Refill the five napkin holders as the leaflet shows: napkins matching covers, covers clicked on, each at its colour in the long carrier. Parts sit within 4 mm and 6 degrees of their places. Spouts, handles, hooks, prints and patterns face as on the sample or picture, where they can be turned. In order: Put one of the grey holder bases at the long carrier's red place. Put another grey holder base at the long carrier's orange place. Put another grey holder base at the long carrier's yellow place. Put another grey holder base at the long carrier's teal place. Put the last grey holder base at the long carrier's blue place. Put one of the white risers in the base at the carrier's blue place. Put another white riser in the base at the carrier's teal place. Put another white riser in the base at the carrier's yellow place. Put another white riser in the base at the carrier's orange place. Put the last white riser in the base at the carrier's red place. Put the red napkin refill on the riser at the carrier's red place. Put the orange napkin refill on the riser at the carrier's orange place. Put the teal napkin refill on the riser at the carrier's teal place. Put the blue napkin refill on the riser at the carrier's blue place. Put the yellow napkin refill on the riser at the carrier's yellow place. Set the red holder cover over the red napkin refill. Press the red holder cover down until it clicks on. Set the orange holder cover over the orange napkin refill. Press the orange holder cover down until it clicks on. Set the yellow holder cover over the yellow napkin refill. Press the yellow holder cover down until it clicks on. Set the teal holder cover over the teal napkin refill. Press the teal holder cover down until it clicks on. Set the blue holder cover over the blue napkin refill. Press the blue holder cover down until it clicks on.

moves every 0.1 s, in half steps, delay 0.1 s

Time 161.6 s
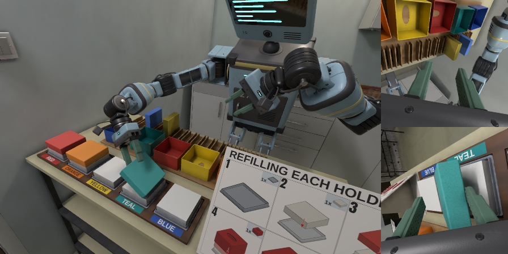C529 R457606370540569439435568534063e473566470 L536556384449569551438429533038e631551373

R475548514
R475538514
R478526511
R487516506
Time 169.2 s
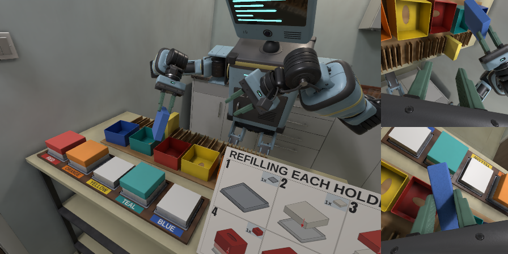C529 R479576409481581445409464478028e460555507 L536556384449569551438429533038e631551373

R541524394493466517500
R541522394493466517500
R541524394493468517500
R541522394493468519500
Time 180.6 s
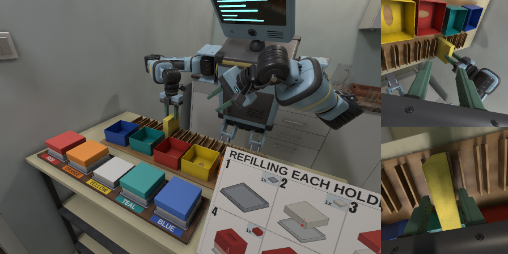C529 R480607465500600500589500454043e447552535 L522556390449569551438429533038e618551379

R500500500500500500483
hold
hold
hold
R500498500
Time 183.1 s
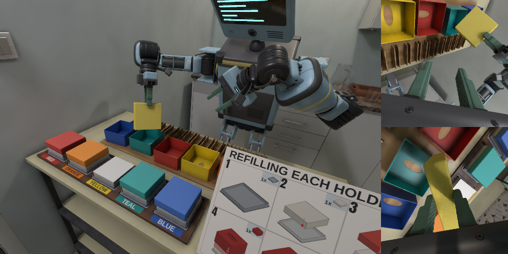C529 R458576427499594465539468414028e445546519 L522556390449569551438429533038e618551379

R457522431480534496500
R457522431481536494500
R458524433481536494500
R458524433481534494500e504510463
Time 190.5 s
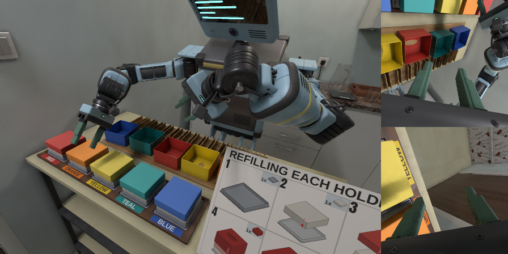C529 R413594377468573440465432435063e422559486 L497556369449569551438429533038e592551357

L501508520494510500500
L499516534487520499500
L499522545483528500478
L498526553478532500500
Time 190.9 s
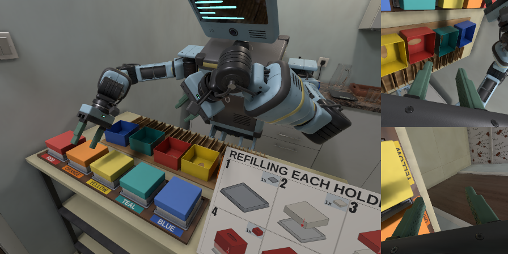C529 R413594377468573440466432435063e422559486 L497559374455573552442432544038e591551358

L499528556478532500500
L499526556479532498500
L499526556479534498500
L497526555478534500500
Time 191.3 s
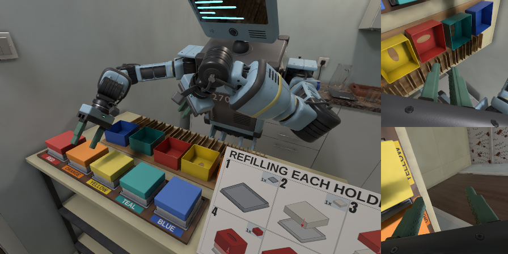C529 R413594377468573440466432435063e422559486 L497564386468581549455441567016e585551360

L497528555478534500500
L498530553479532498500
L498532553479532498500e471490514
L498538553478532500500
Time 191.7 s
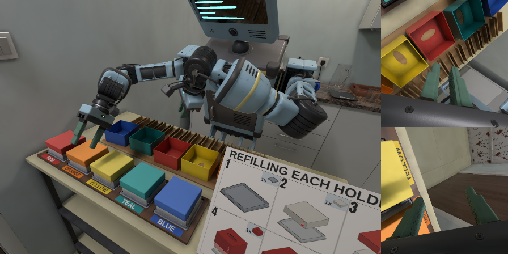C529 R413594377468573440465432435063e422559486 L496571397480588542474453584016e578551363

L498542553478534500500
L499546551479534498500
L498548553479532498500
L496548552478532500500
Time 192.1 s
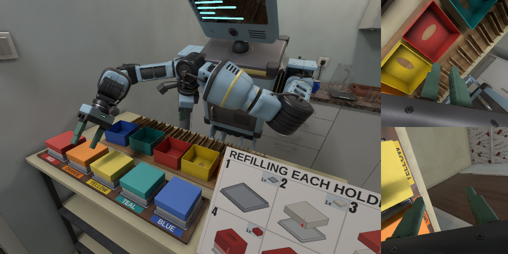C529 R413594377468573440465432435063e422559486 L496580409490594532496468595016e571550366

L496546552478534500500
L497546551478534500500
L497546551478532500500
L496548542479532498500
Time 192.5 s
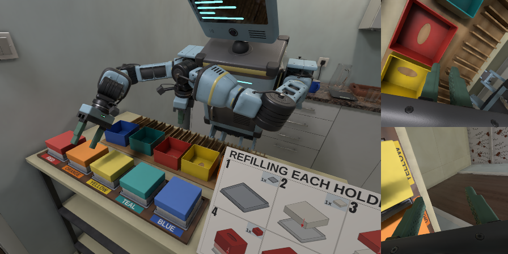C529 R413594377468573440465432435063e422559486 L495590420496598518521484596016e563551372

L497552533479532498500
L499554519481528499500e478502521
L500550506485524500500
L499534497491516501500
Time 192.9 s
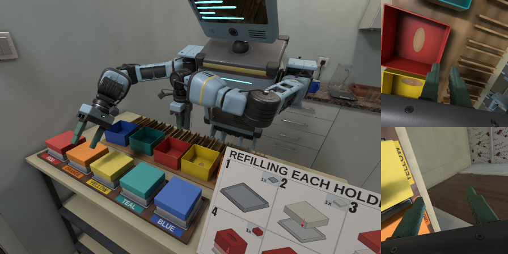C529 R413593377468573440465432435063e422559486 L494601426500600503541497591016e557552378

L501518498496508500500
L500506500
hold
hold
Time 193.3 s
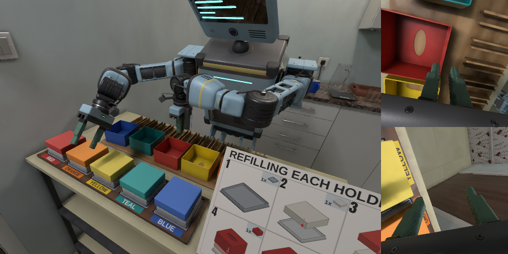C529 R413594377468573440465432435063e422559486 L494605426500600500547500588016e556553379

hold
L499510497
L499522497
L499536497498500499500
L499544497
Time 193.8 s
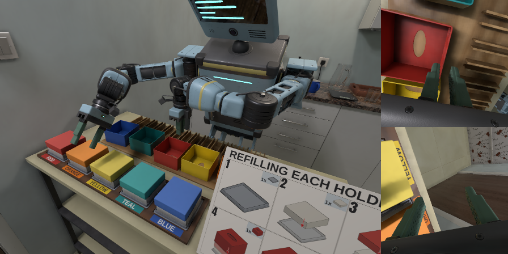C529 R413594377468573440465432435063e422559486 L494608425500600500547500589016e556554379

L500548500
L501546498
L500542500
L498534499
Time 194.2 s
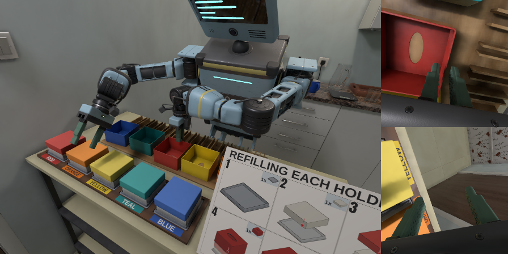C529 R413594377468573440465432435063e422559486 L494618425500600499547501588016e556559380

L500522500
L500510500
hold
hold
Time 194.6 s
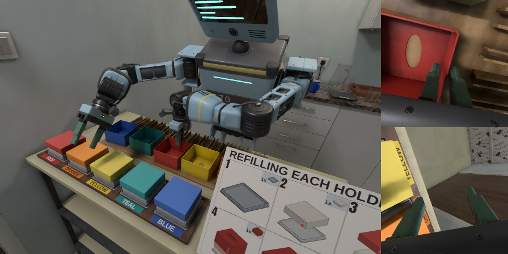C529 R413594377468573440466432435063e422559486 L494622425500600499547501588016e556562380

L500500500500500500484
hold
hold
hold
hold
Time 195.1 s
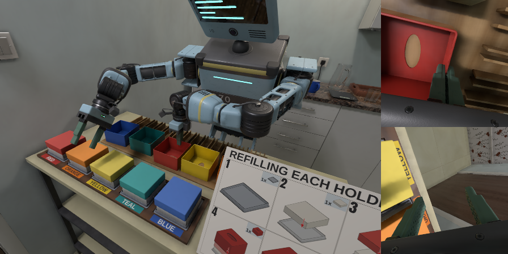C529 R413594377468573440465432435063e422559486 L494622425500600499547501588001e556562381

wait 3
L500498500
L500486500
R502498501 L500468500e497476497
R507494505498496495500 L500442500
R516488509497492490500 L500418500
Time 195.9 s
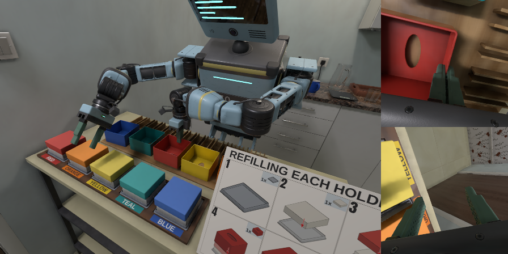C529 R413593377468573440465432435063e422559486 L494617425500600499547501588001e556560380

R530478516494486483500 L500402500
R545466522490482477494 L501400498500502504500
R549462528490478472500 L500416494504504512500
R553460530490476470500 L498436488504506521500
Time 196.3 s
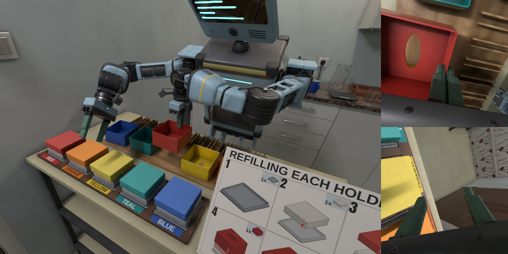C529 R420588381486573433463434435057e421557492 L494597425497600500547501588001e556550379

R555458531489476470500 L497456481507508531500e544490461
R555458531489476470500 L497468480509508536500
R553458530489476470500 L498474478509510536500
R553458530489476470500 L497474480509510536500
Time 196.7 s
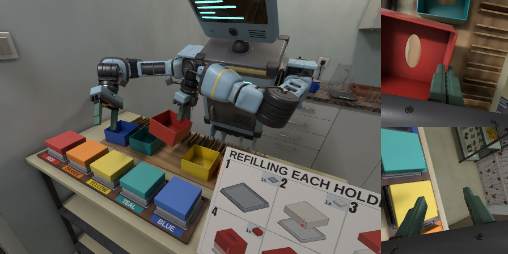C529 R432579387514567428460437434057e421555502 L494588421475597506551508586001e565548371

R552460532489476470500 L497472480508510538500
R554464532489476470500 L497470480508510538500
R554470532490476470500 L497470480508510538500
R553474534490474470500 L497472480509510536500
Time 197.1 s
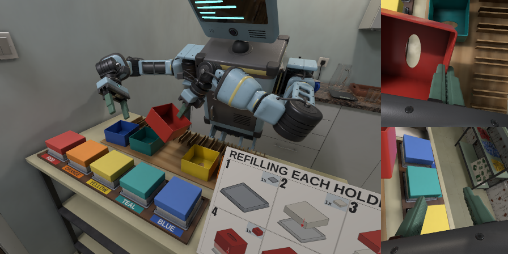C529 R443571394540555427458440432057e422554510 L493582417450586515554517582001e577553363

R551474534489474468500 L499472480509510536500
R551474534489476468500 L499474480508510538500
R550474535489476470500 L499476480508510538500e563544489
R550474535489476470500 L500476478510510539500e561544494
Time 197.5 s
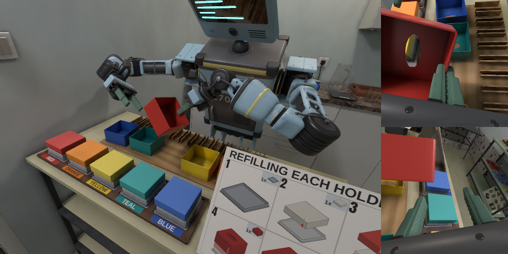C529 R454565402563538433457444429057e423555514 L493576413431568525555527579001e590562359

R550474535489476470500 L502476479510508539500e559546498
R550474531490476470500 L502476479508508538500
R551478518490476470500e498510488 L502476479508510538500
R552482506490478472500e497520475 L502476479508510538500
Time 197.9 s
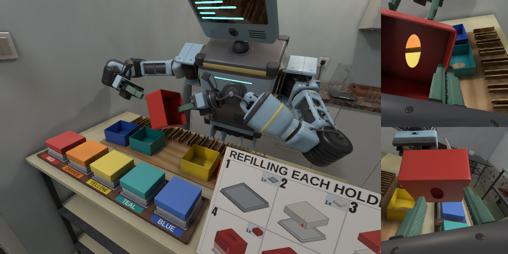C529 R465560408580517443458448426057e424557517 L493571408417544534551537578001e603572359

R543488494492482477500 L505476478509510536500
R534496490494486483500 L504476480509510536500
R520498493 L504474480509510536500
R508500497500498496500 L506476481508508533500
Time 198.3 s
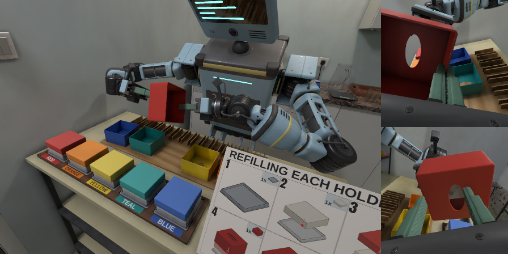C529 R474558407588501453459450424057e423562511 L494566404412518543546545576001e612580361

L504480484504506527500
R500500500500500500500 L504486491503504519500e505528515
L501492496503502510500e503512508
Le501504503
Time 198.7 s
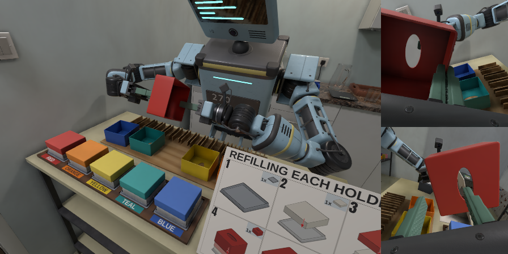C529 R474558407588500453459450424057e423563510 L495562401412501547541550576001e615587364

L500500500499500502500
hold
hold
hold
R507500494
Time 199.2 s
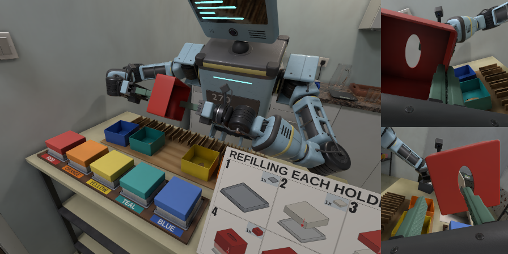C529 R474558407588500453459450424057e423563510 L495562401412500547541550576001e615588365

R516500487
R526500483
R532500479
R532500480
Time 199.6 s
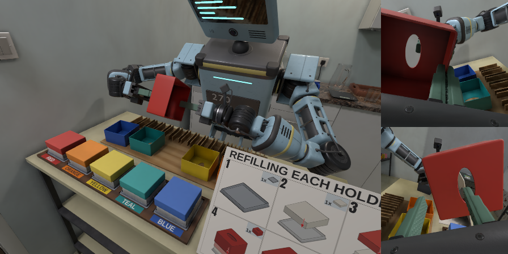C529 R478558404588500453459450424057e423564507 L495562401412500547541550576001e615588365

R528500485
R516500491
R509500495
hold
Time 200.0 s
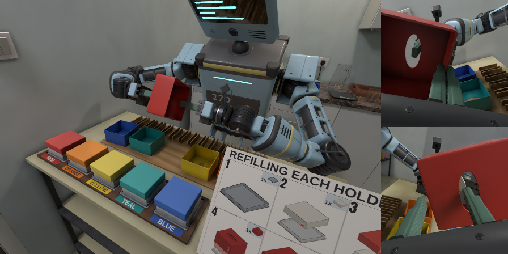C529 R483558401588500453459450424057e423566503 L495562401412500547541550576001e615588365

hold
R500500500500500500485
hold
hold
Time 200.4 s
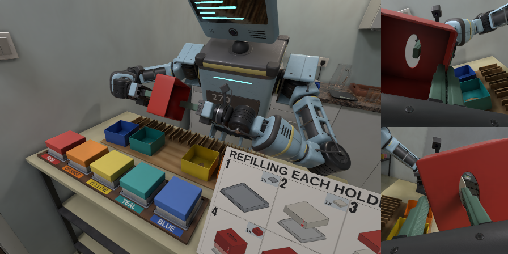C529 R483558401588500453459450424047e423566503 L495562401412500547541550576001e615588365

hold
hold
R500500500500500500494
hold
hold
L500500500500500500515
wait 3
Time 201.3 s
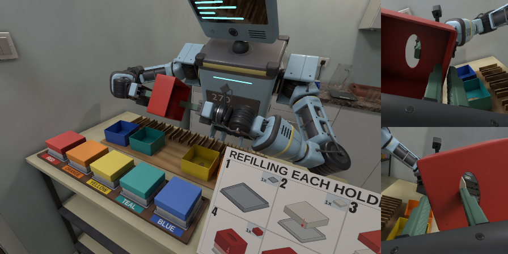C529 R483558401588500453459450423047e423566503 L495562401412500547541550576016e615588365

L505500498
L516500493
L533502483
L550502473501500498500
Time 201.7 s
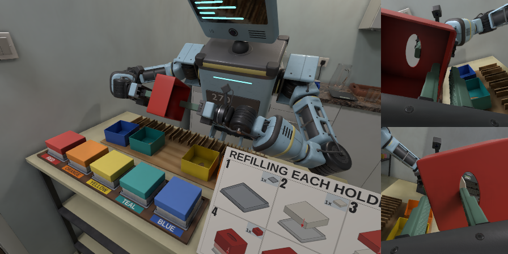C529 R483558401588500453459450424047e423566503 L496562401412500547541550576016e616588365

L560506464499498491500e566486501
L560512464500494485500e571468494
R491502501501502503500 L555518464499492476500
R477506504506502507500 L551526464500490468500
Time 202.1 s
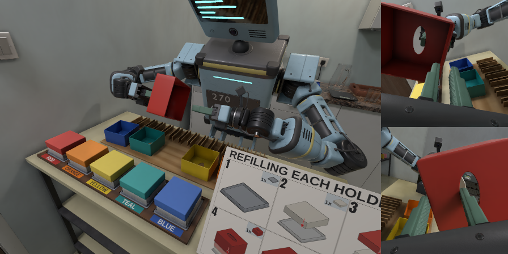C529 R483558401588500453459450424047e423566503 L508563394411506545542548577016e629586365

R453508505510506513500 L549526464500488463500
R426516507518508520500 L548530466500486461500
R406520509522510526500 L550530466500486463500
R394522511523512529500 L551532464498488462500
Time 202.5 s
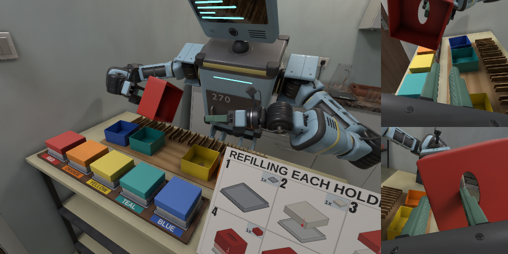C529 R474560402586512450461452421047e422562506 L519569386411529537545536581016e641574363

R392524512523514529500 L551536464499488461500
R390524512523514529500 L551540464500488461500
R390524512524512531500 L553544465500488463500e526466504
R392522512524512531500 L554546463500488463500
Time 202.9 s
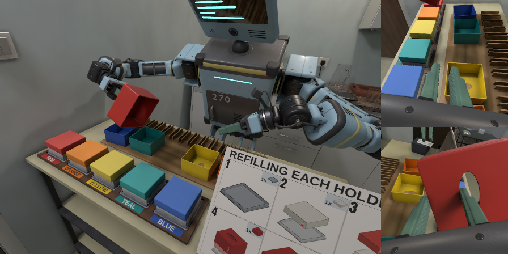C529 R450565405575538446462458417047e422556509 L530576378420553528546524586016e649566364

R392524512525512529500e496480483 L554548463498486462500
R390530512523514529500 L553550465499486461500
R389534513522514531500 L552550467500488461500
R389540513524512531500 L549550468500488463500
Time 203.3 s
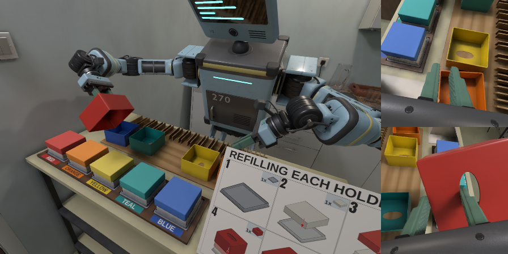C529 R427570408560562449463466414047e421552506 L542587370435573521542512590016e653561364

R389544513525512529500 L540556475498488467500
R387544513525512529500 L526562483499488470500
R386544515522512531500 L515556491499492476500
R388544515522512531500 L508540497500496483500
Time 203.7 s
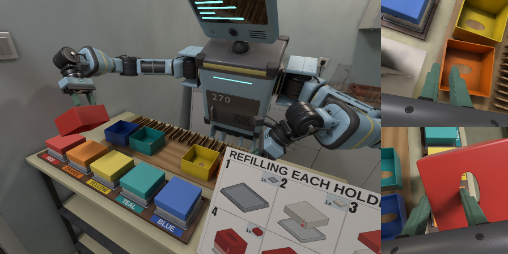C529 R402579412540582458461474412047e421551498 L551599365453587515535502594016e652561364

R388544515524512531500 L502522501499498491500
R389544513524512531500 L500510500
R402544512522512531500
R425544511522512531500 L500500500
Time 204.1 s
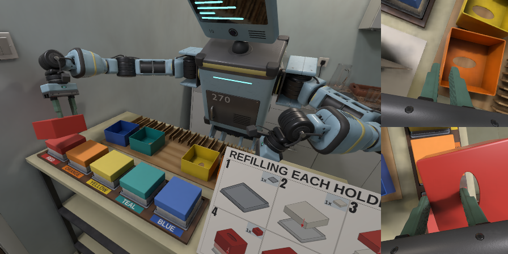C529 R378588416518594471458481411046e421549486 L552604364460591514533500594016e650562363

R449544508521510528500
R475538503517508522500
R492528499511506515500
R498514499505502509500
